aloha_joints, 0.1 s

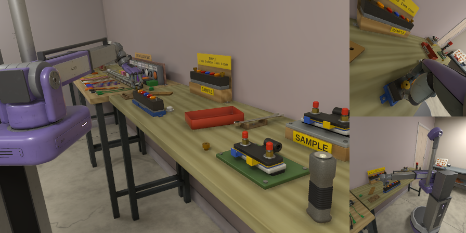R joints -90 92 294 -35 -106 110, 163 743 92, 1 1 -100, 90 -44 0, 18, tips 12 31 122, 24 64 123, 6 64 123, -8 29 70, -17 31 59. Torso joints 668. Base. Camera 631 -792 387, -17 94 -29, 98 15 -8
[-1.563, 1.607, 0.294, -0.605, -1.855, 1.926, 0.20, 0.012, 0.031, 0.122, 0.024, 0.064, 0.123, 0.006, 0.064, 0.123, -0.008, 0.029, 0.070, -0.017, 0.031, 0.059, 0.668, 0.000, 0.000, 0.000]

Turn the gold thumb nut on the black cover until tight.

[-1.568, 1.608, 0.277, -0.632, -1.762, 1.768, 0.21, 0.014, 0.030, 0.122, 0.024, 0.065, 0.123, 0.006, 0.065, 0.123, -0.008, 0.029, 0.070, -0.016, 0.031, 0.058, 0.668, 0.000, 0.000, 0.000]
